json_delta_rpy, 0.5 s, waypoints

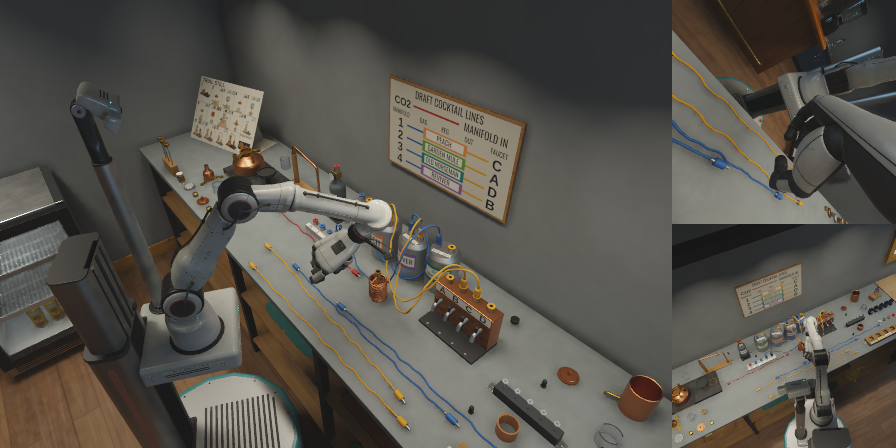R 502 67 978, -17 42 -89, -92 -38 0, 18, tips 24 39 155, 24 94 156, 9 62 105, -14 57 94, -30 55 84. Base. Camera 358 -1015 2029, 13 78 -61, 98 -21 -6

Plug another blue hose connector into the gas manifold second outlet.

{"arm": {"position": {"x": -0.8, "y": -0.2, "z": -99.4}, "rotation": {"roll": 0.1, "pitch": -0.1, "yaw": 0.0}, "thumb": {"thumb_x": -0.1, "thumb_y": 0.1, "thumb_z": 0.0}, "index": {"index_x": -0.2, "index_y": 0.6, "index_z": -0.1}, "middle": {"middle_x": 0.0, "middle_y": 0.2, "middle_z": -0.2}, "ring": {"ring_x": -0.1, "ring_y": 0.1, "ring_z": 0.2}, "little": {"little_x": 0.4, "little_y": 0.0, "little_z": 0.0}}, "base": {"forward": -0.1, "left": 0.0, "turn_left": 0.0}}
